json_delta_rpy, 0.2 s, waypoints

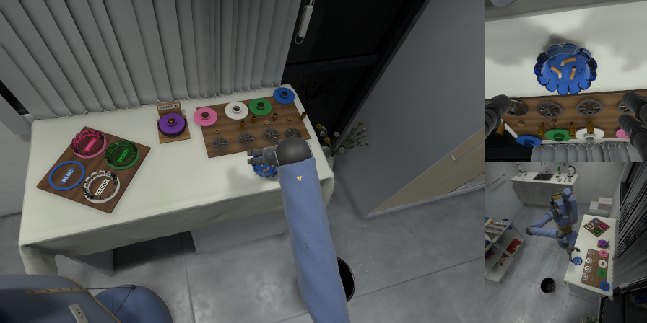R 903 -220 1036, 38 32 -87, -64 77 1, 135, tips 0 -79 176, 15 78 178, -15 78 178. Base. Camera 361 -397 1908, 45 25 -86, 58 -81 7

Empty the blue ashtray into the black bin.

{"arm": {"position": {"x": 3.0, "y": -4.6, "z": 0.8}, "rotation": {"roll": -0.4, "pitch": -0.2, "yaw": -0.5}, "grip": 0.89, "thumb": {"thumb_x": 0.0, "thumb_y": -0.2, "thumb_z": -0.1}, "index": {"index_x": 0.0, "index_y": 0.1, "index_z": -0.1}, "middle": {"middle_x": 0.0, "middle_y": 0.1, "middle_z": -0.1}}}
